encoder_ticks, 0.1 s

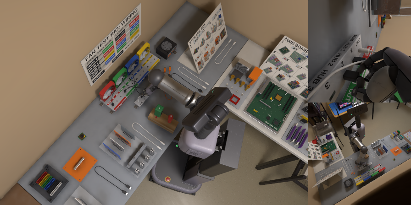R joints 103 11 -33 110 -60 80 -34, 417 -299 840, 57 -15 -81, 34 94 6, 1, tips 9 30 86, 15 50 92, 6 37 53, -8 36 47. Torso joints 827. Base. Camera 221 376 2443, 7 -36 -93, -95 -30 5
3224,2178,1671,3295,1362,2953,1665,1,9,30,86,15,50,92,6,37,53,-8,36,47,827,0,0,2048

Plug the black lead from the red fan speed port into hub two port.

3250,2146,1659,3321,1370,2919,1667,1,15,27,91,15,51,91,6,36,61,-8,34,53,826,0,0,2048
